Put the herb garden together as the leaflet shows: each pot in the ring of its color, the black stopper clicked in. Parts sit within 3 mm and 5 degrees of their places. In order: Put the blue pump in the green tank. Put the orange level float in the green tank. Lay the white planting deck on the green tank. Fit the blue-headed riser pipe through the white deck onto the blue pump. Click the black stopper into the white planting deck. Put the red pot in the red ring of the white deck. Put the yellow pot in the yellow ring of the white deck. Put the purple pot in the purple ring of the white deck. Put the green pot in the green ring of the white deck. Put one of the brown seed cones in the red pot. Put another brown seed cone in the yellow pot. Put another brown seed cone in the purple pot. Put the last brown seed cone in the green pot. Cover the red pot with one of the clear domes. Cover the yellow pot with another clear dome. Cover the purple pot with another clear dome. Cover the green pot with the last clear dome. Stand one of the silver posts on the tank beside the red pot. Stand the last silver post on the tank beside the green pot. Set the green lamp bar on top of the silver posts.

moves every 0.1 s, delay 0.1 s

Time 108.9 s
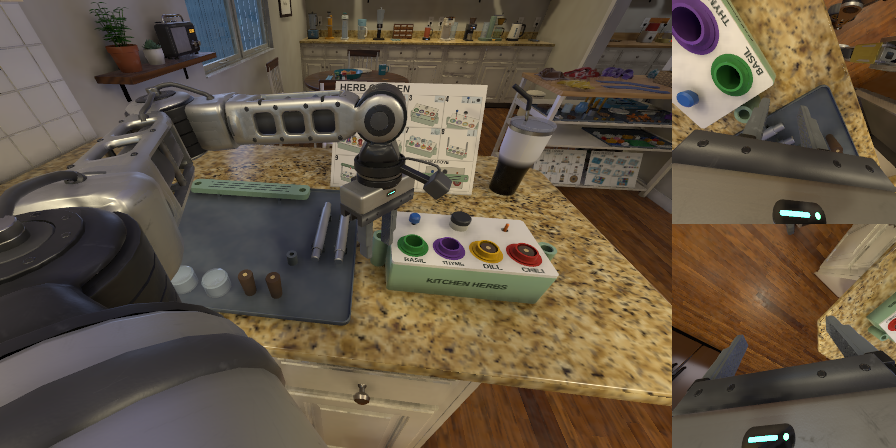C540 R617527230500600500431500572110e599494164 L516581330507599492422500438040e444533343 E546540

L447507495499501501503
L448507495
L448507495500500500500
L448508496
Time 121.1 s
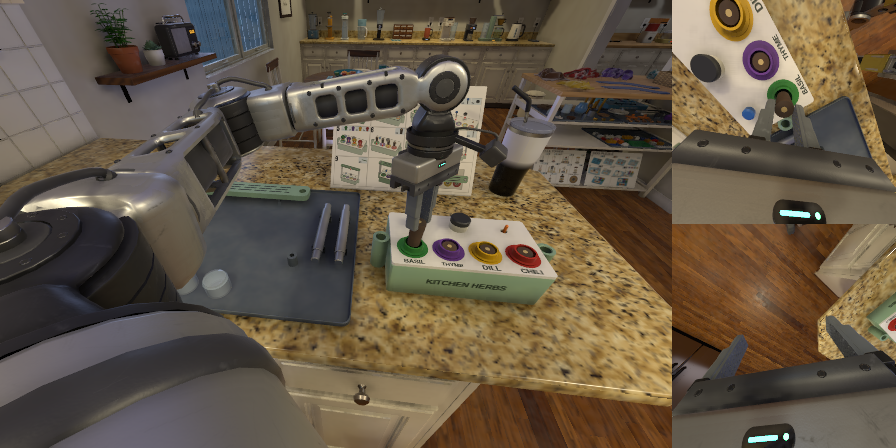C540 R617527230500600500431500572110e599494163 L537575338506599492421499438026e463533346 E546540

L500521500
L500517500
L500510500
L500503500500500500511
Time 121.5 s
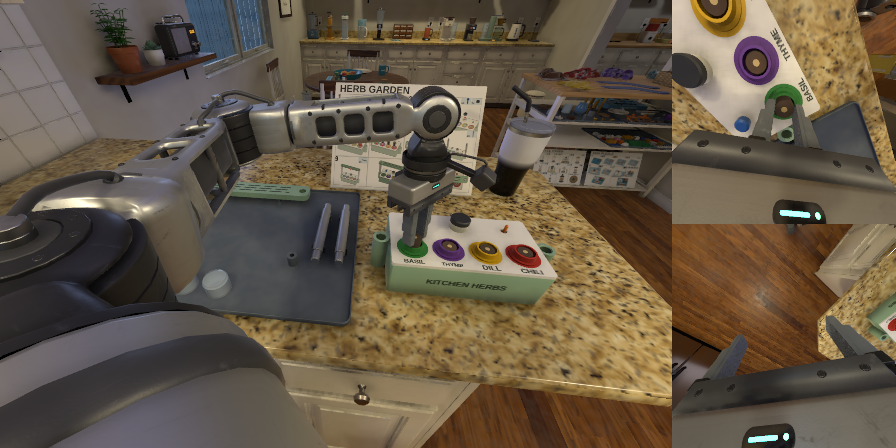C540 R617527230500600500431500572110e599494163 L537584338506599491421499438026e462536345 E546540

L500500500
hold
hold
hold
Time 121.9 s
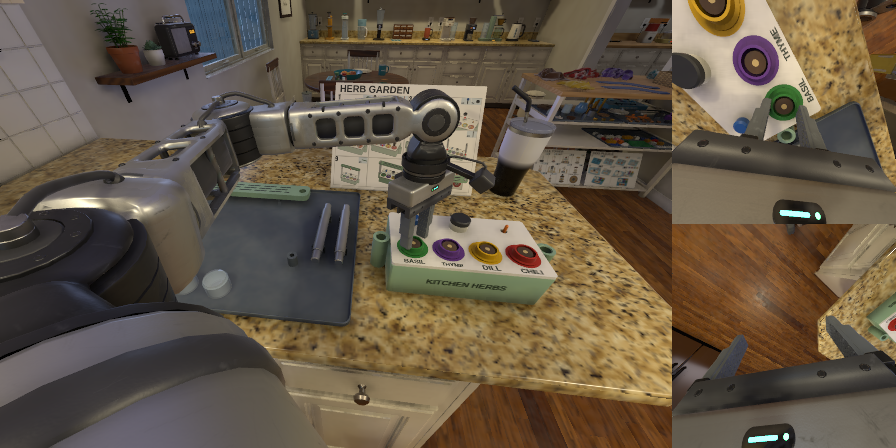C540 R617527230500600500431500572110e599494163 L537584338506599492421499438037e462537345 E546540

hold
L491493499
L479488498500500500505e480492499
Re502503501 L463491497501500501500e465492497
L450499496501500502503
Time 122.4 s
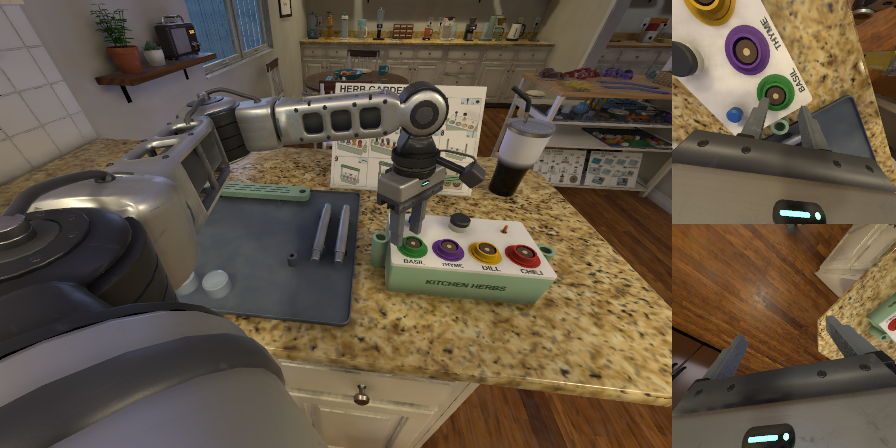C540 R617528230500600500431500572110e599494163 L531581338506599492421500438042e458536345 E546540

L445505495501500502500
L445506494501500501504
L444507494501500501500
L444508495501500501503
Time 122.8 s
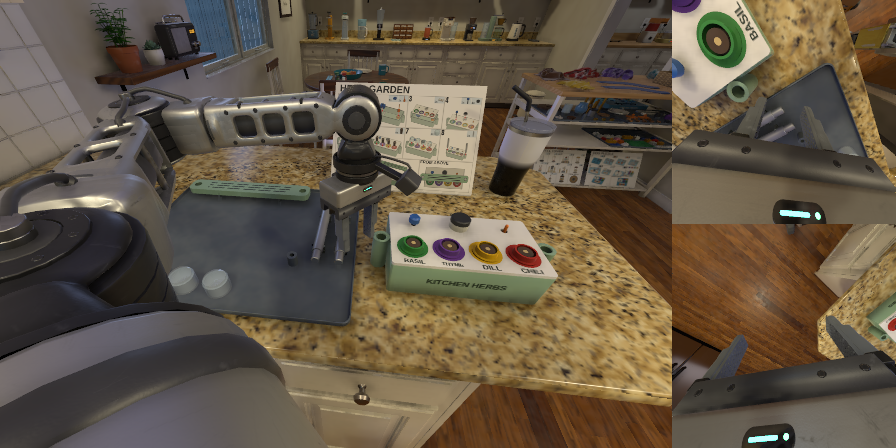C540 R617527230500600500431500572110e599495164 L507583336504600494421500438049e436534340 E546540

L445508495501500502500
L445508495501500502504
L445508495501500501500
L444508494501500502504e457491450
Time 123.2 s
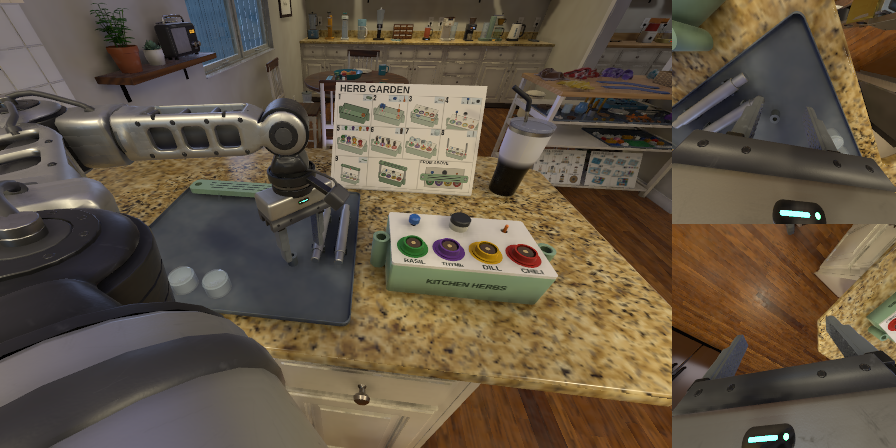C540 R617527230500600500431500572110e599495164 L483586334503600496422500438056e413531325 E546540

L444507494502500502500e462493445
L445508495502500501504
L445510495501500501500
L448511496501500502500
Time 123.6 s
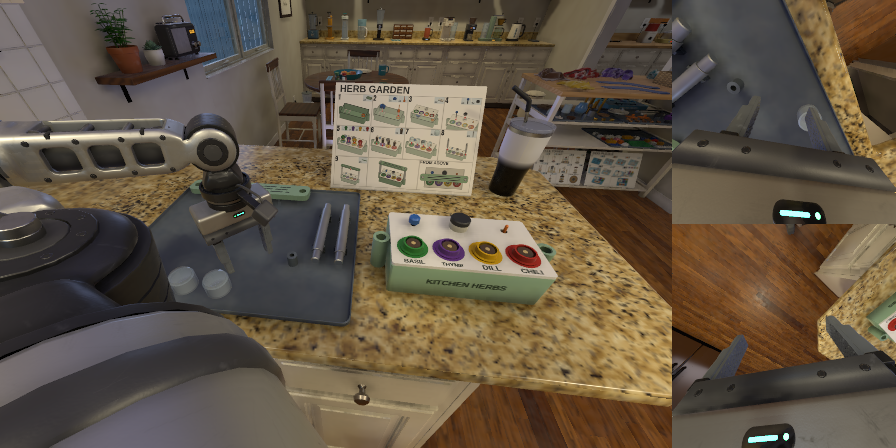C540 R617527230500600500431500572110e599495164 L459590331502600499422500438064e396528301 E546540

L459513496e490495460
L472514497
L486509499
hold
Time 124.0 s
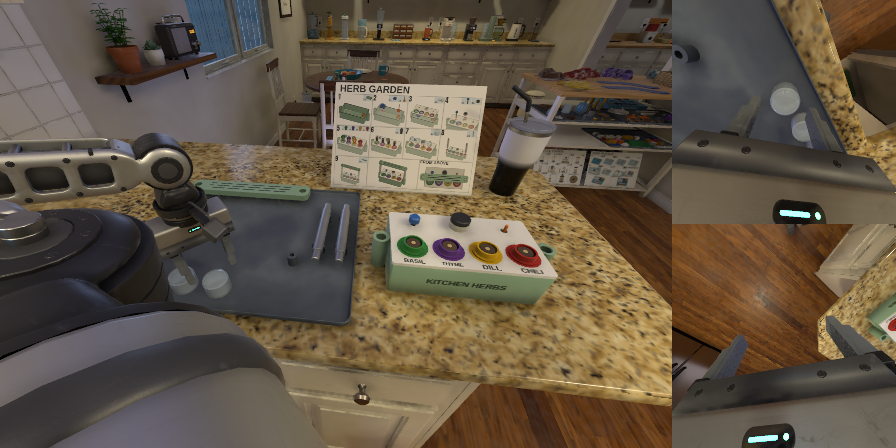C540 R617527230500600500431500572110e599495164 L443595330500600499421500438064e391525283 E546540

hold
hold
L500510501501500501500
L500521501
L500524501
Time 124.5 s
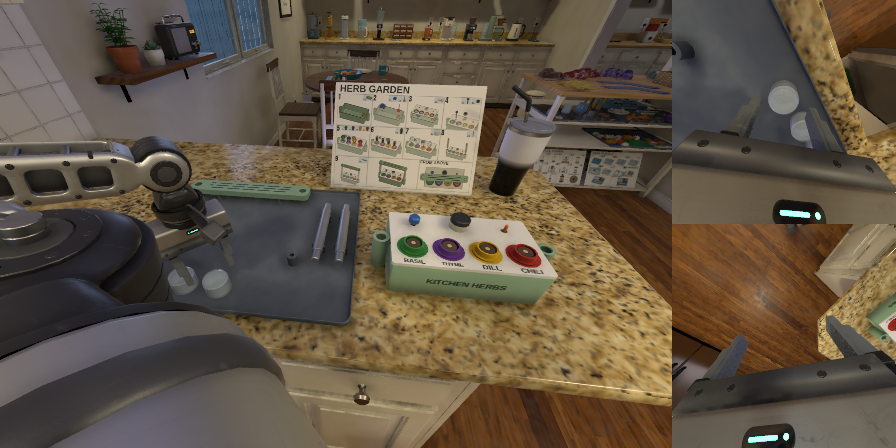C540 R617527230500600500431500572110e599495164 L443597330500600500421500438064e391524283 E546540

L500521501
L500513500
hold
hold
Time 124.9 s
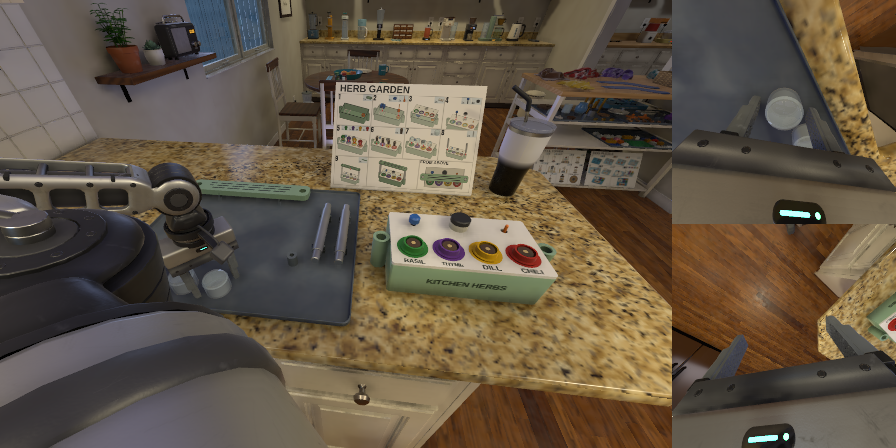C540 R617527230500600500431500572110e599495164 L443606330499600500421499438064e392524287 E546540

L500500500500500500472
Le499505498
hold
hold
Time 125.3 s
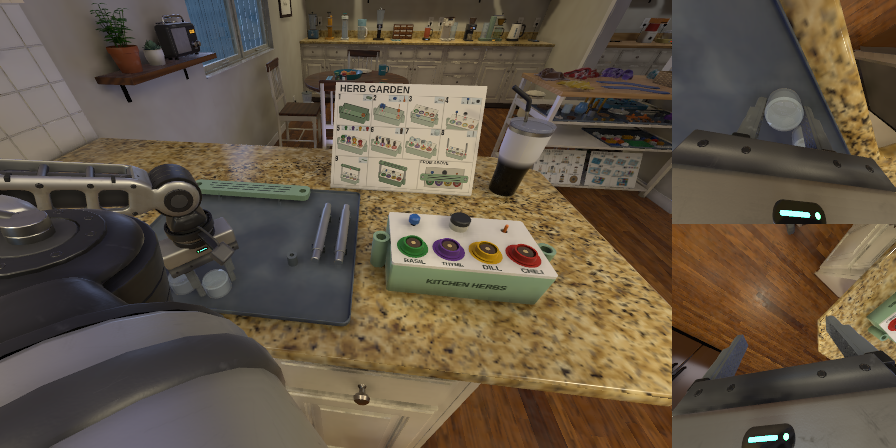C540 R617527230500600500431500572110e599495164 L443606330499600500421499438046e391525287 E546540

hold
hold
L506490500
L515480500
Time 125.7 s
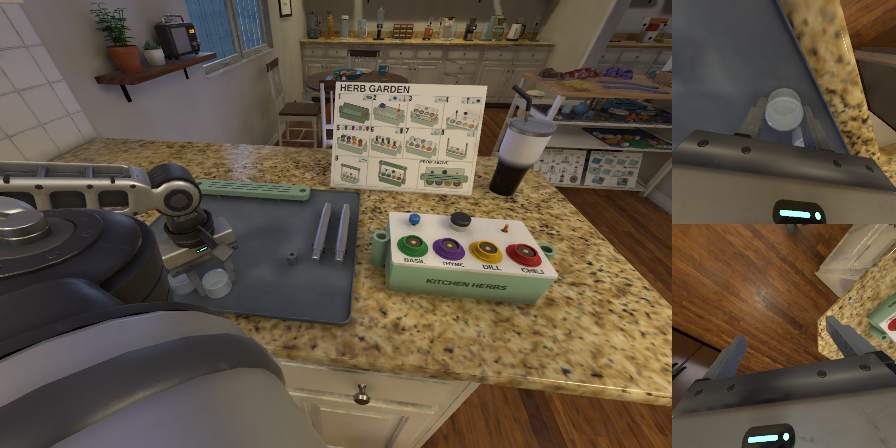C540 R617527230500600500431500572110e599494164 L443605330499600500422500438046e391525286 E546540

L530477500
L542478501
L548480502
L550481502
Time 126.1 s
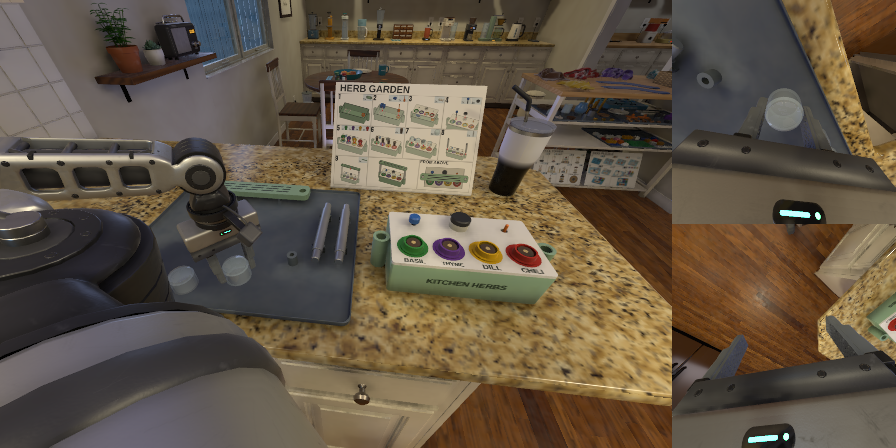C540 R617527230500600500431500572110e599494164 L457595331499600500422499438046e394526295 E546540

L551482501
L551482501
L550482501
L550483501
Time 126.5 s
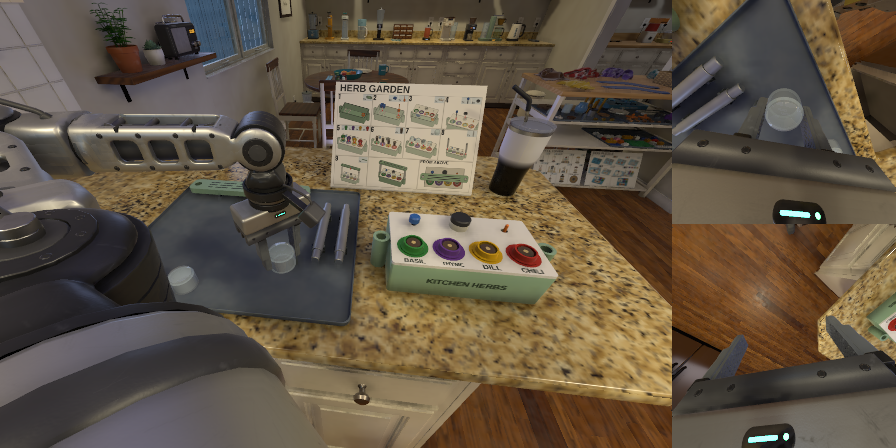C540 R617527230500600500431500572110e599494164 L479587331499600500421499438046e406530318 E546540

L550483501
Re500500499 L551484501e552500535
L551486501
L552487501
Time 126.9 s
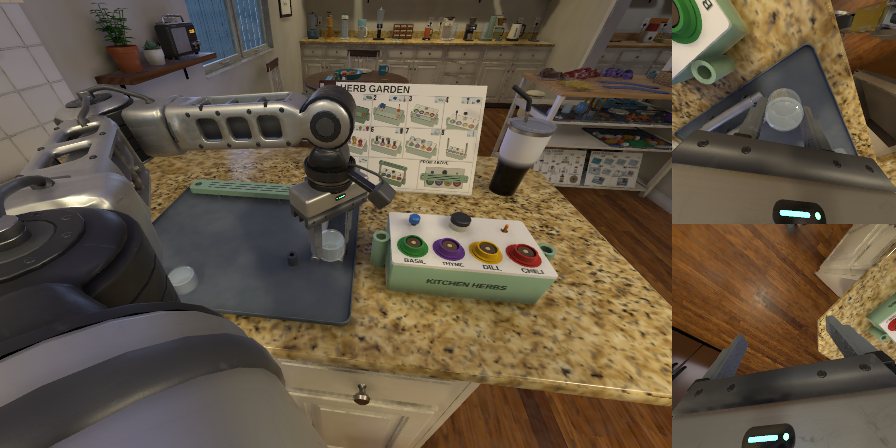C540 R617527230500600500431500572110e599495164 L501580331499600500422499438046e427532336 E546540

L552490501
L553492501
L553494501
L553496501
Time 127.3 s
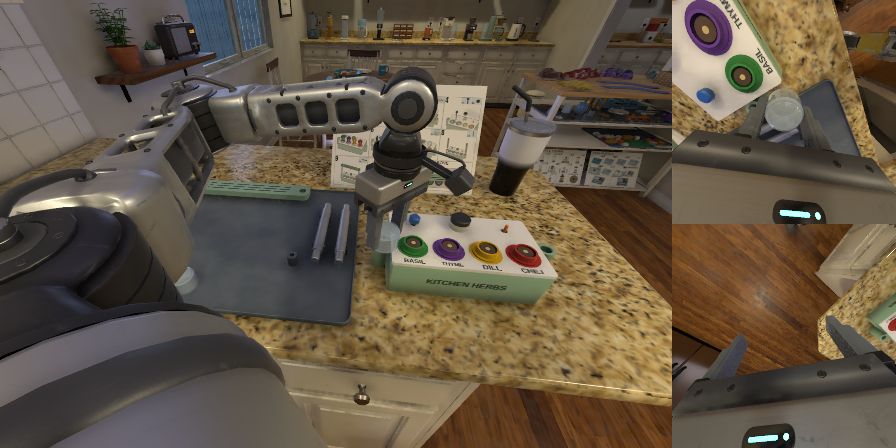C540 R617527230500600500431500572110e599495164 L524576332499600500422499438046e452532344 E546540

L553498501e550496500
L553499502e550495496
L553500502e551497492
L553501502e551497488
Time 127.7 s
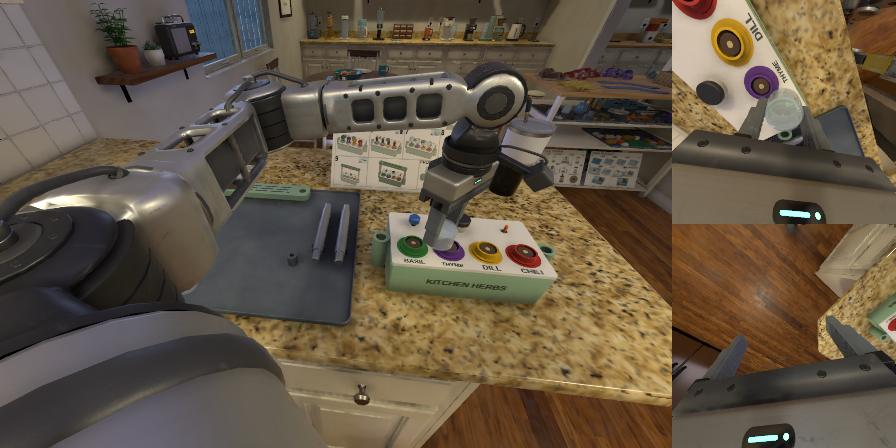C540 R617527230500600500431500572110e599495164 L547575332498600500422499438046e475530345 E546540

L553501502
L553501502
L553503502
L551505502
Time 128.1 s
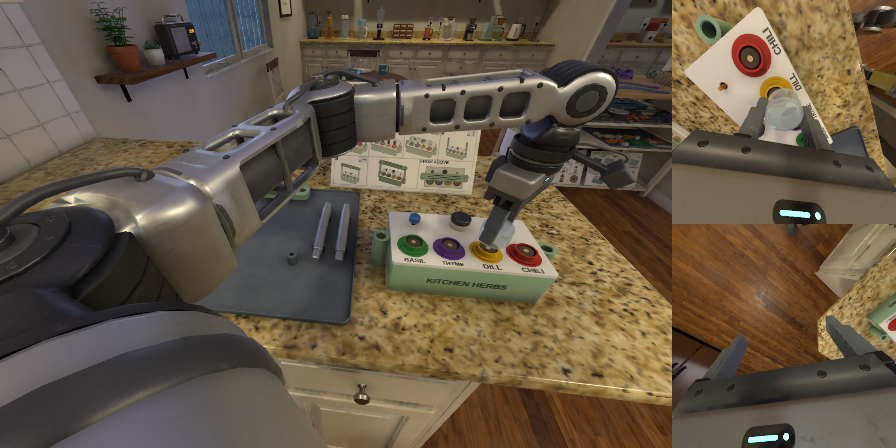C540 R617527230500600500431500572110e599494164 L571575332498600500422499438046e497529338 E546540

L540509502
L526511502
L512508502
L503503502
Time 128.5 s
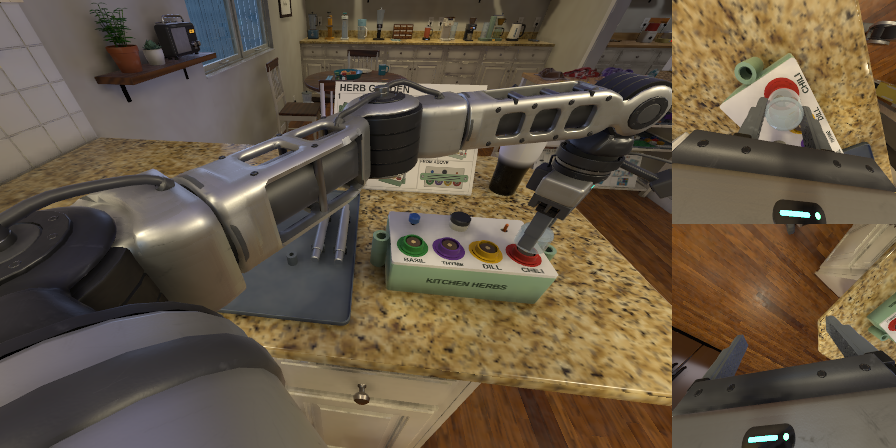C540 R617527230500600500431500572110e599494164 L586578332499600500422499438046e514529326 E546540

hold
L500500501
hold
L500501500
L500506500
L500511500
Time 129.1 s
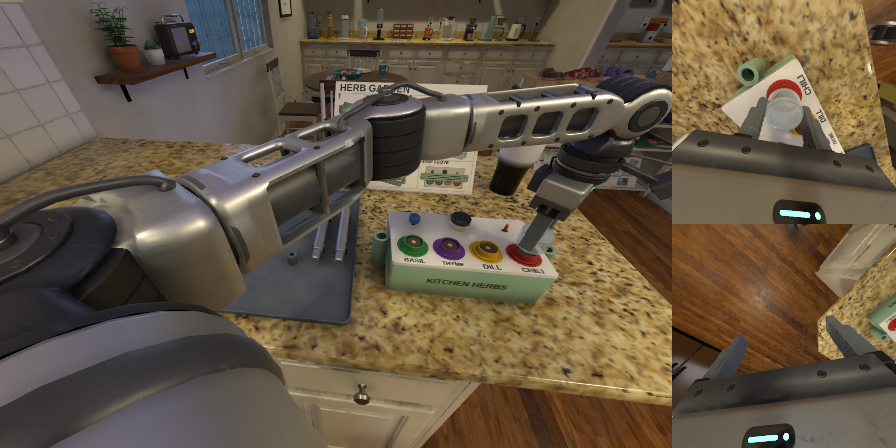C540 R617527230500600500431500572110e599494164 L586579332499600500421500438046e515530325 E546540

L500513500
L500512500
L500508500
L500502500500500500514
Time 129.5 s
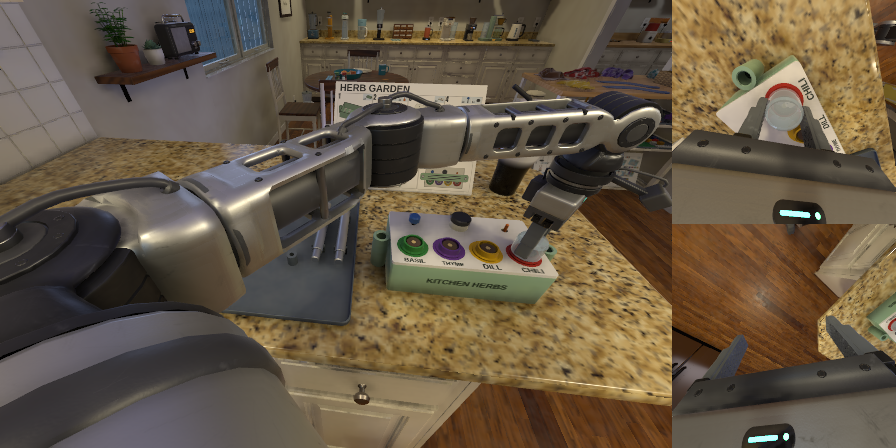C540 R617527230500600500431500572110e599494164 L586584332499600500421499438046e515532325 E546540

hold
L500500500
hold
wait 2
L500488500
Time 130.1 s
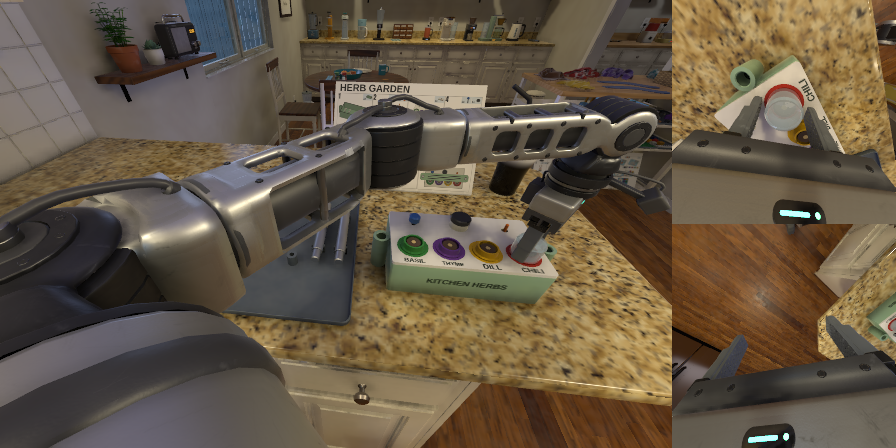C540 R617527230500600500431500572110e599494164 L586584333499600500421499438060e515533325 E546540

L498476500
L485471500e486483512
L469475500499500500500
L456485500498500499500
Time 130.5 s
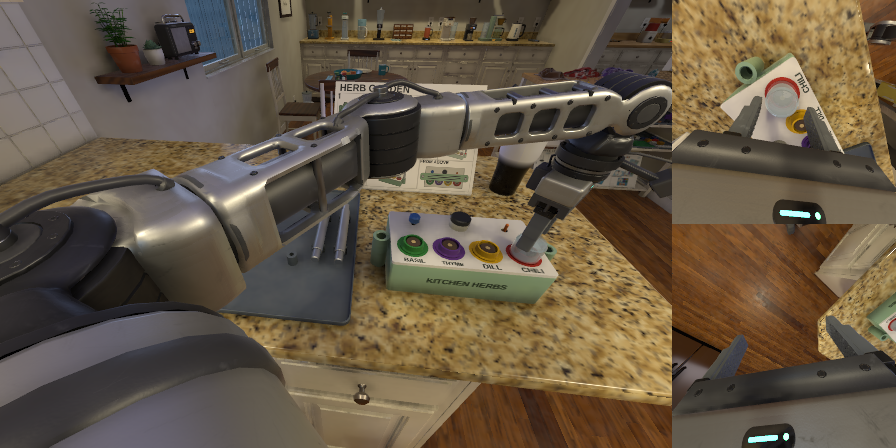C540 R617527230500600500431500572110e599494164 L584576332499600500421500438060e512528328 E546540

L450496500
L447505500498500499500
L447508499497500499500
L447509499497500499500
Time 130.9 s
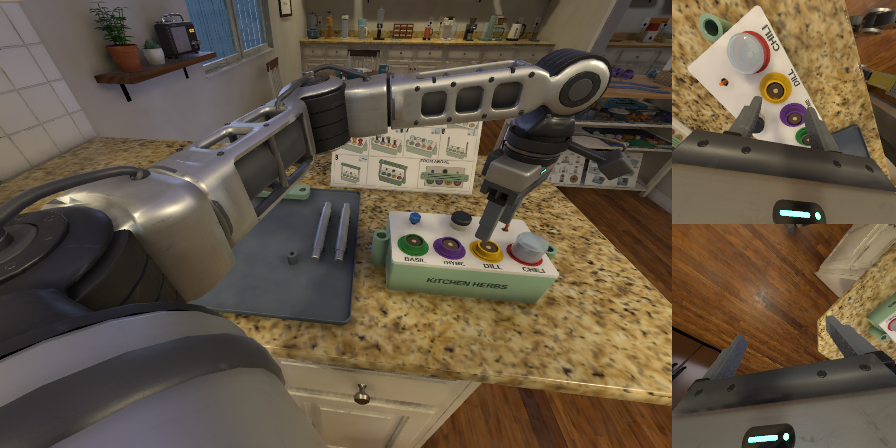C540 R617526230500600500431500572110e599494164 L563572333502600499421500438060e492528340 E546540

L447509499
L447508500498499499500e446503508
L447509500497499499503
L447509499
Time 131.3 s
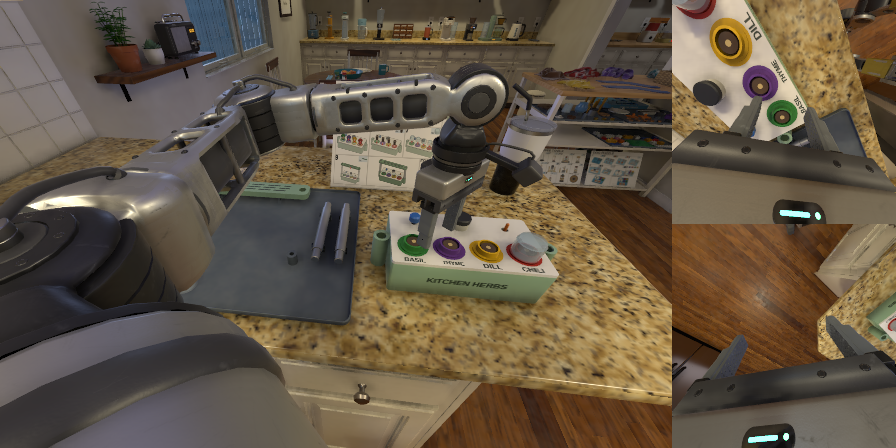C540 R617527230500600500431500572110e599494164 L541576332504600496422500438060e468532345 E546540

L447509499498500500500
L448508500498500499500
L448508500498500499500
L448508499498500499500
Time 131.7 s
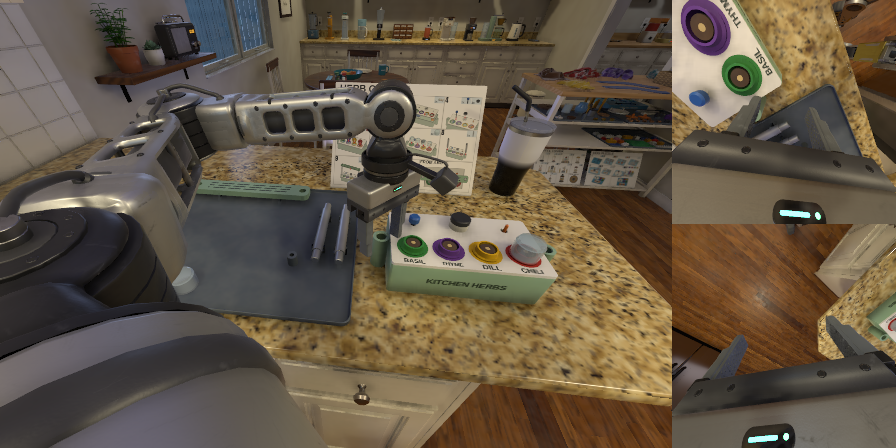C540 R617527230500600500431500572110e599495164 L518580332506600493422500438063e443534343 E546540

L448508499498500499500
L448508500498500499500
L449508500498500499500
L449508499498500499500
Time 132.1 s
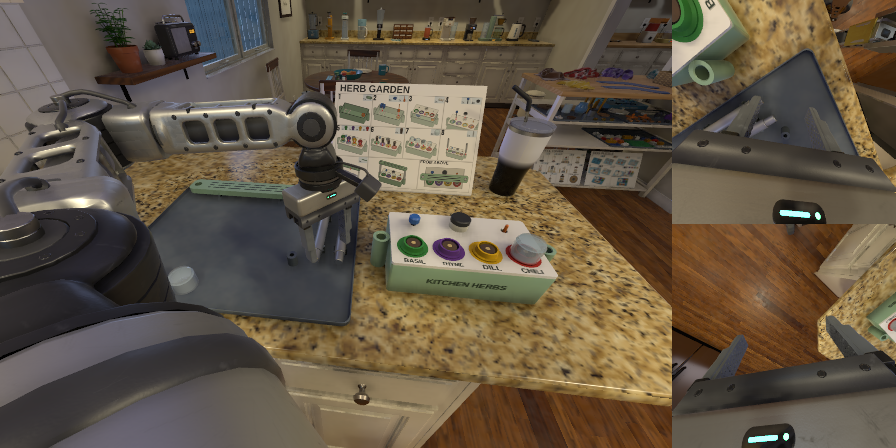C540 R617527230500600500431500572110e599495164 L495584332508599490422500438063e419532330 E546540

L448508499498500499500
L448508500e466492453
L448508500498500500500e470495452
L449508500498500499500
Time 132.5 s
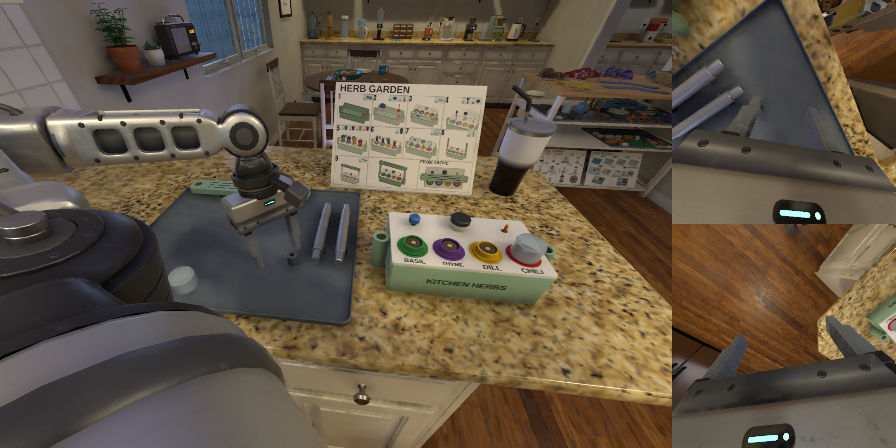C540 R617527230500600500431500572110e599495164 L473587332510599488422500438063e401528310 E546540

L449508500498500499500
L448508499498500499500
L448507500e490498461
L449507500499500499500
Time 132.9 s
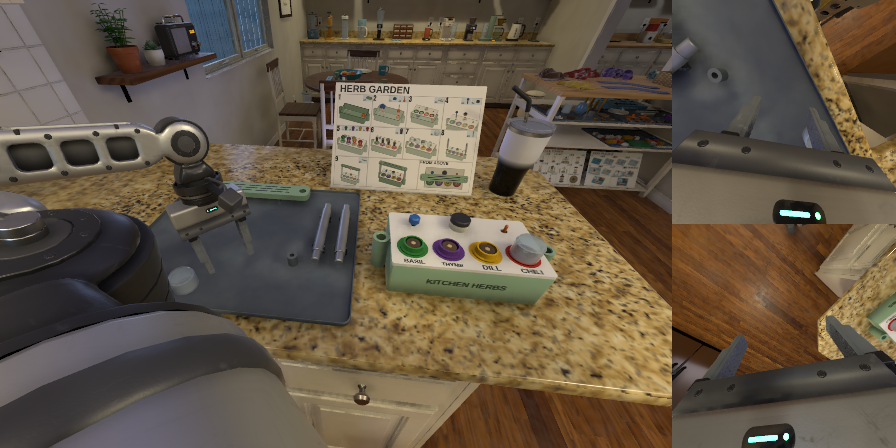C540 R617527230500600500431500572110e599495164 L450591332512598485422500438063e392525290 E546540

L451508500498501499500
L459507499
L470504500499500500500
L484502500
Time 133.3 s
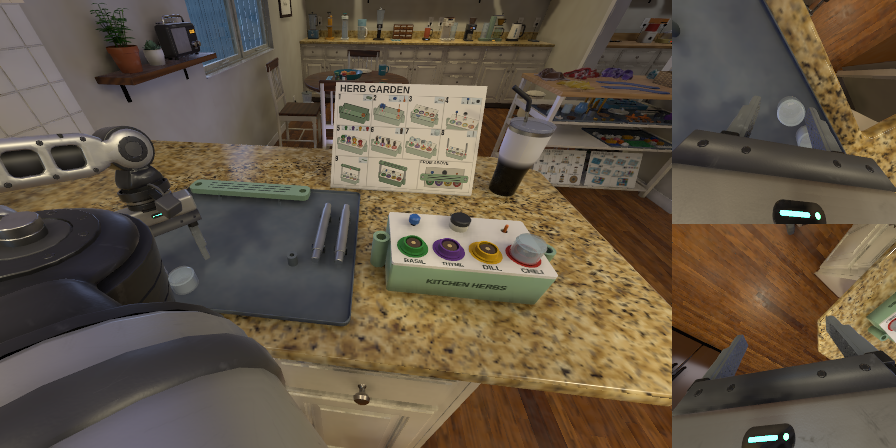C540 R617527230500600500431500572110e599495164 L429594332514598483421500438063e390525278 E546540

hold
hold
hold
hold
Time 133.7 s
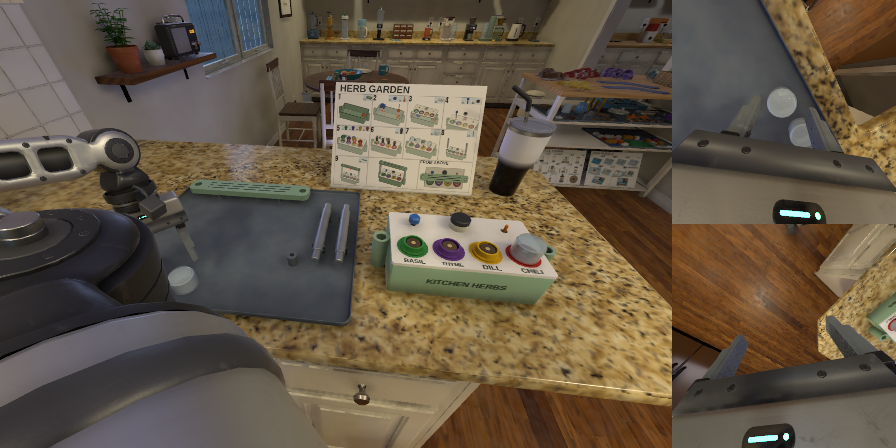C540 R617527230500600500431500572110e599495164 L425595332514597482422500438063e390524277 E546540

L500510501
L500521502e500506506
L500525502e500507507
L500522501e500506506
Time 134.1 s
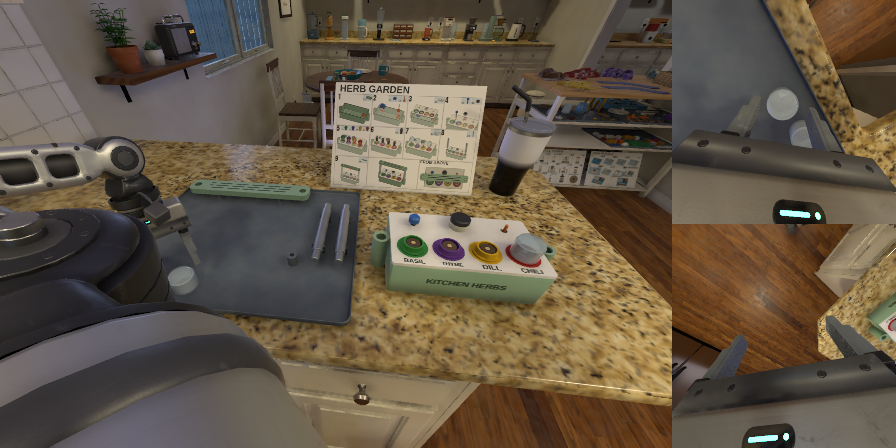C540 R617527230500600500431500572110e599495164 L425599332514597482422500438063e390525278 E546540

L500513500e500504503
hold
L500500500
L500500500500501500473
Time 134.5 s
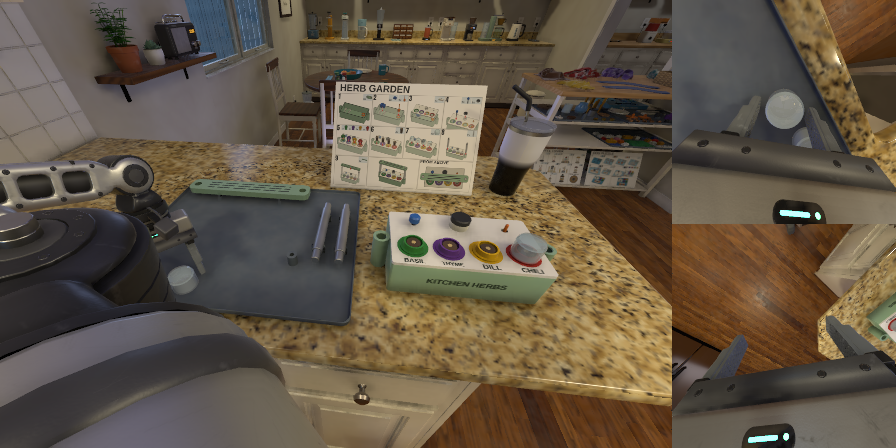C540 R617527230500600500431500572110e599494164 L425605332514597482422500438063e390527280 E546540

hold
hold
hold
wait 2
L507491500
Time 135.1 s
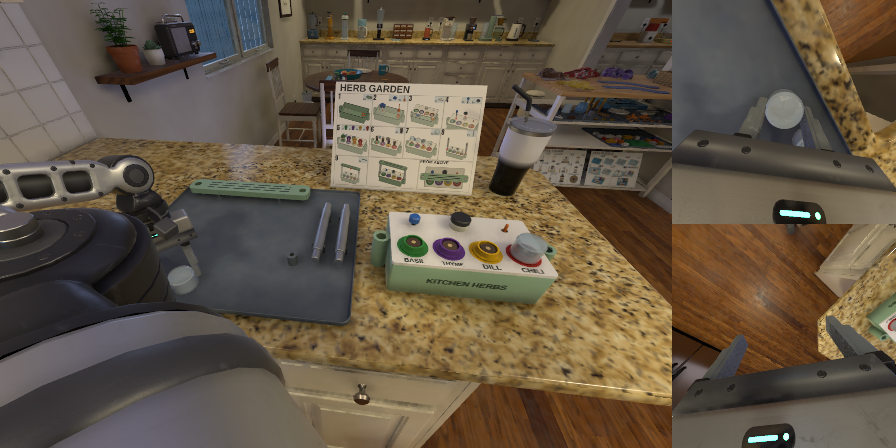C540 R617527230500600500431500572110e599494164 L425605332514597482421500439046e390527280 E546540

L516482500
L531480500
L544482501
L549484501e505503527
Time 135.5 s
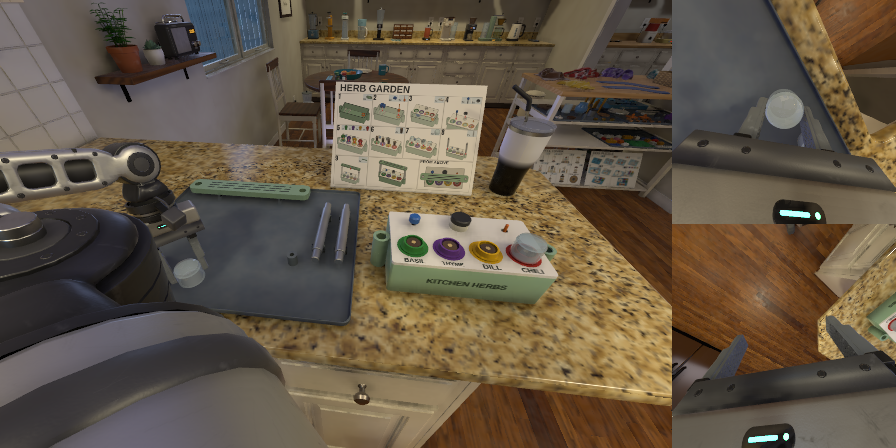C540 R617527230500600500431500572110e599494164 L433599333514598483421500439046e391526282 E546540

L551485501e507506531
L552486501e510506536
L552487501e513506539
L552487501e517506541
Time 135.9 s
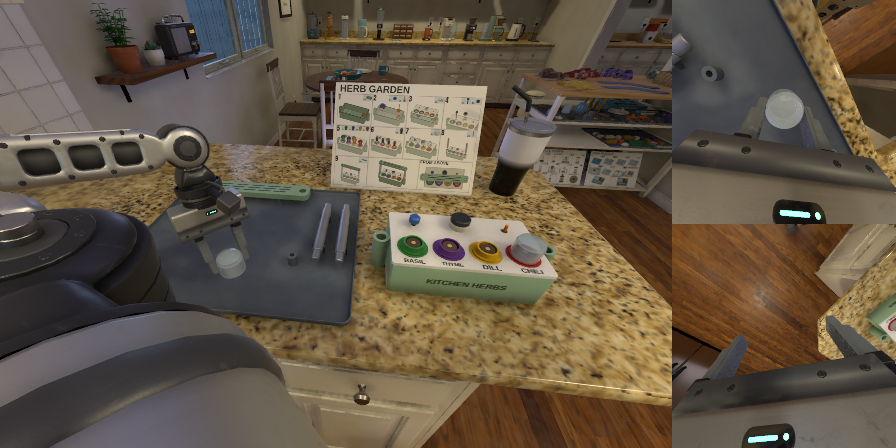C540 R617527230500600500431500572110e599495164 L455593333513598482421499439046e394528296 E546540

L551488501
L551488501
L552487501
L552487501
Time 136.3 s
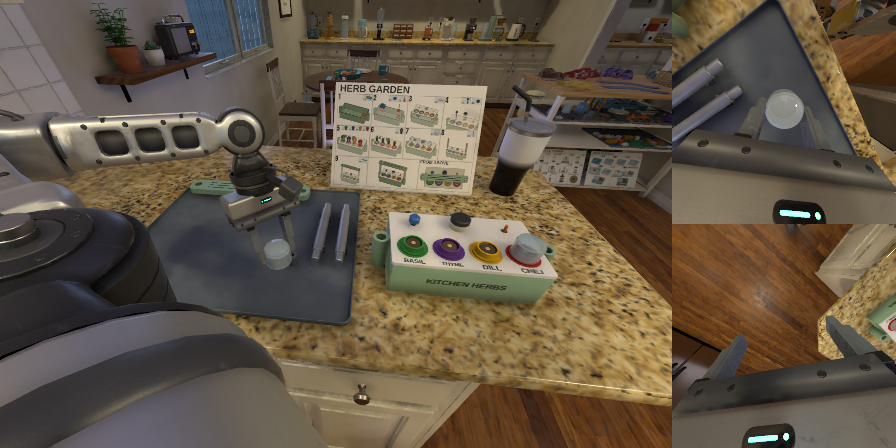C540 R617527230500600500431500572110e599495164 L477587333513598482421500439046e404530315 E546540

L551487501
L551487501
L552487501
L552488501
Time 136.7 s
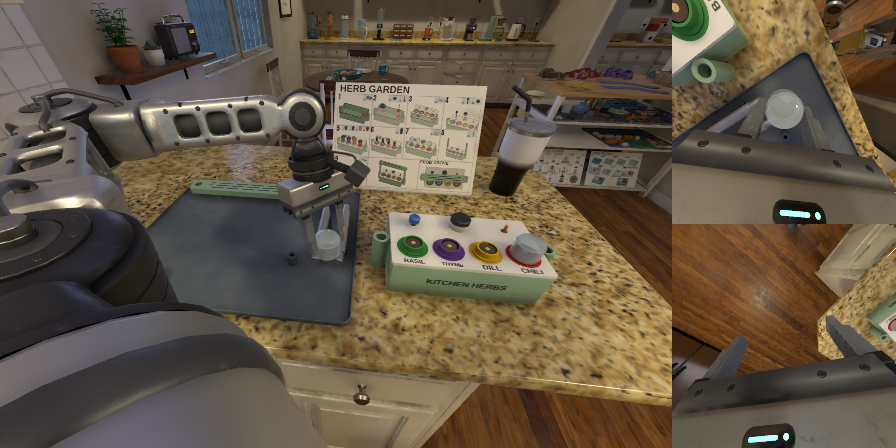C540 R617527230500600500431500572110e599495164 L500581333513598482421499439046e421532332 E546540

L552489501e550498524
L552491501e551497519
L552493502e552498515
L553495502e552498510
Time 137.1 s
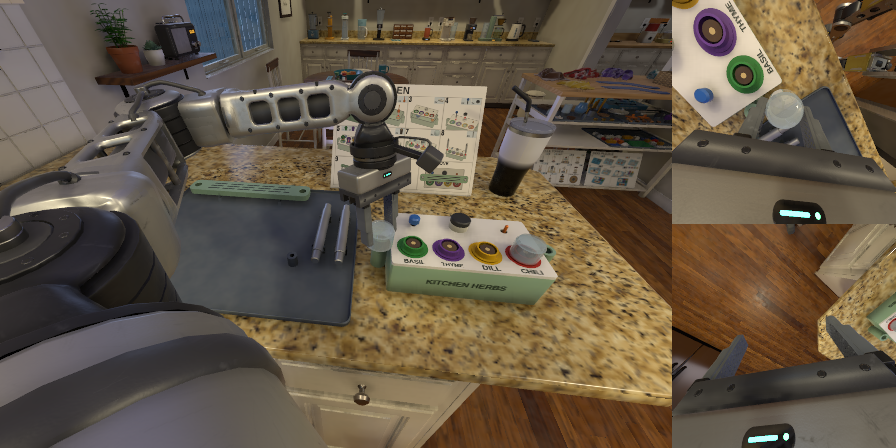C540 R617527230500600500431500572110e599495164 L523577334513597482421499439046e444532343 E546540

L553496501e552498505
L553498501e552498501
L553500501e551498498
Re499498499 L553502502e551498494
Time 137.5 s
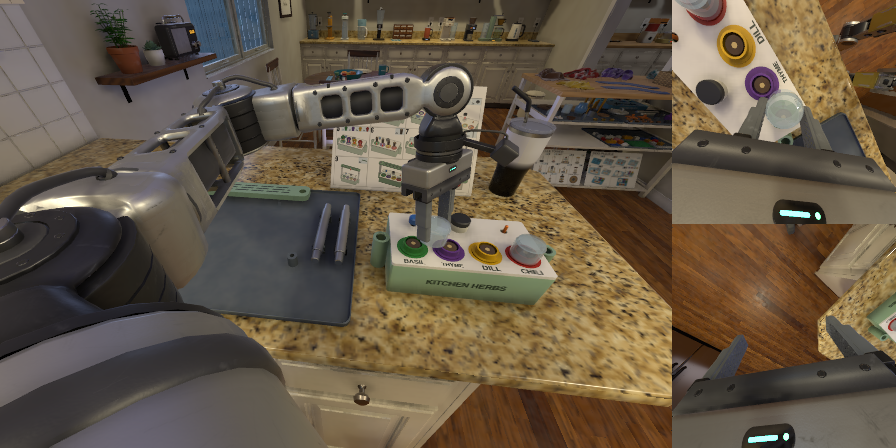C540 R617528230500600500431500572110e599495164 L546575334513597482421499439046e467532345 E546540

L550504502501499499500
L539508501
L526510501
L512508502
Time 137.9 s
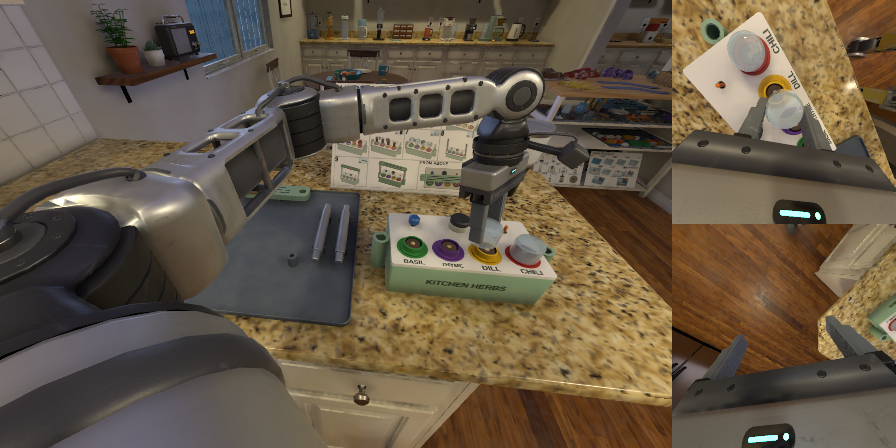C540 R617528230500600500431500572110e599494163 L567577334513598482422499438046e488532342 E546540

hold
L500501500
hold
L500501500
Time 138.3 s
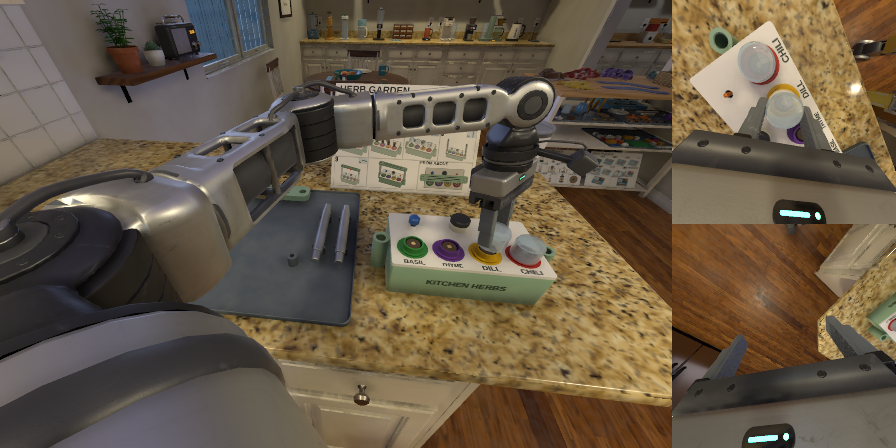C540 R617528230500600500431500572110e599494163 L570579335514598483422500438046e491533341 E546540

L500506500499500501500
L499512500
L499514499
L500512500
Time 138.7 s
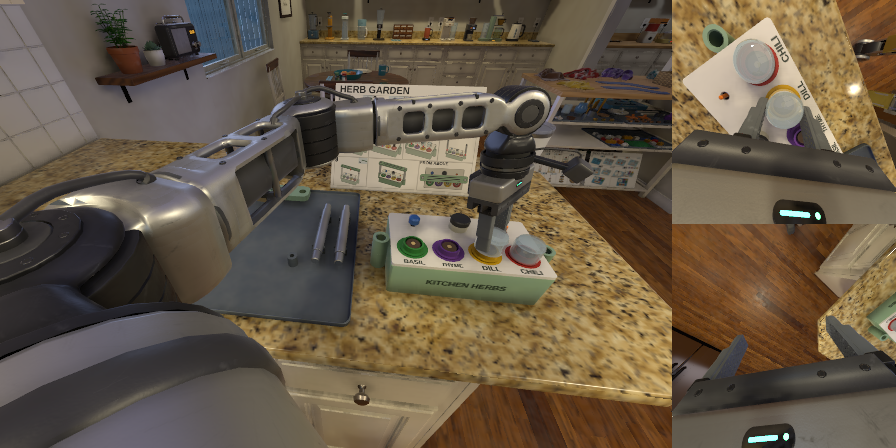C540 R617528230500600500431500572110e599494163 L570582334513597482422499438046e491534340 E546540

L500507500
L500502500500500500514
hold
hold
